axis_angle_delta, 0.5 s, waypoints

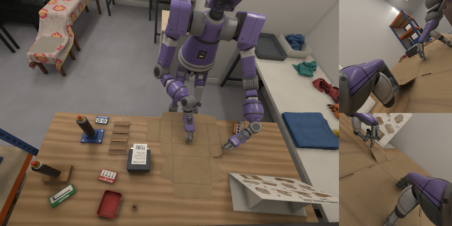R 462 -16 15, 4 1 -100, 96 26 4, 96, tips 15 -12 123, 21 105 124, 3 106 125, -12 107 122. L 550 205 41, 34 -42 -84, -53 66 -54, 0, tips 21 -44 81, 18 -44 123, 6 -43 74, -10 -41 66. Base. Camera 922 -210 937, -54 5 -84, -9 99 12

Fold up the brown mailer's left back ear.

right position: -0.5 -0.1 -1.9; rotation: -0.16 0.98 0.14 3.1; thumb: 0.3 0.1 0.1; index: 0.0 0.0 0.0; middle: 0.5 0.0 0.2; ring: 0.0 0.0 0.0
left position: 0.1 0.5 -3.1; rotation: -0.99 0.13 -0.11 0.4; thumb: 0.0 0.0 0.0; index: -0.1 -0.4 0.1; middle: 0.0 0.0 0.0; ring: 0.0 0.0 0.0
base: 0.0 0.0 0.0
